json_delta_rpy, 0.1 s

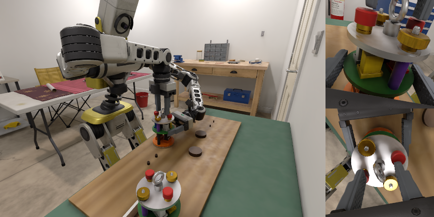R 345 -50 168, 0 0 -100, 96 -27 0, 44. L 346 -47 85, -38 -92 -9, -93 38 1, 94. Base. Camera 704 -578 424, -52 77 -36, 83 55 -2

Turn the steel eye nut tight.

{"right": {"position": {"x": -0.4, "y": -0.1, "z": 5.9}}, "left": {"rotation": {"roll": -0.1, "pitch": -0.1, "yaw": 0.1}, "grip": 0.77}}
